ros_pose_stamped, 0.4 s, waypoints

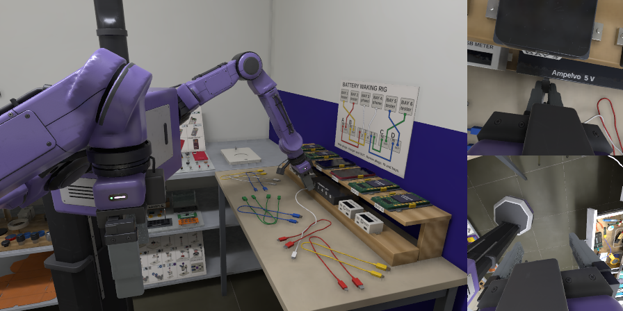R 277 -361 315, 0 0 -100, 42 -91 0, 94. L 520 521 66, 39 19 -90, 44 -90 0, 16. Base. Camera 479 -656 556, -22 93 -30, 97 22 -1
right_pose: {position: {x: 0.2773, y: -0.3610, z: 0.3149}, orientation: {x: -0.976, y: -0.216, z: -0.002, w: 0.001}}
right_gripper: {position: 0.0940}
left_pose: {position: {x: 0.5197, y: 0.5206, z: 0.0664}, orientation: {x: -0.950, y: -0.220, z: -0.216, w: 0.051}}
left_gripper: {position: 0.0157}
base: {forward: 0.0000, left: 0.0000, turn_left: 0.000}

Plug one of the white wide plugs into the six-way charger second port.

right_pose: {position: {x: 0.2793, y: -0.3601, z: 0.3147}, orientation: {x: -0.976, y: -0.216, z: -0.001, w: 0.001}}
left_pose: {position: {x: 0.5315, y: 0.5259, z: 0.0663}, orientation: {x: -0.948, y: -0.221, z: -0.223, w: 0.053}}
left_gripper: {position: 0.0000}
base: {forward: 0.0001, left: 0.0000, turn_left: 0.000}
